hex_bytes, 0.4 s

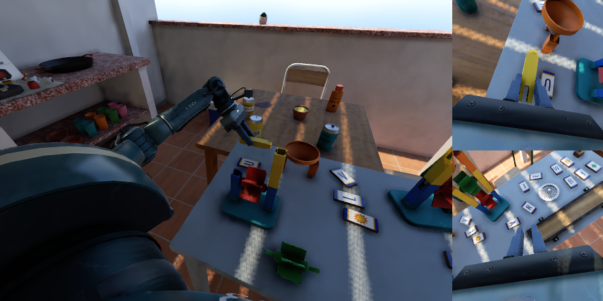R 493 213 15, 47 76 46, 70 0 -72, 17. L 85 378 536, 60 75 -29, -34 -8 -93, 25. Base. Head 43 38. Camera 437, 0 62 78, 100 0 0

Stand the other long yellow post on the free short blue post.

800800800800800800D7CABF8D27177CB76D2A0FE3800800800800800
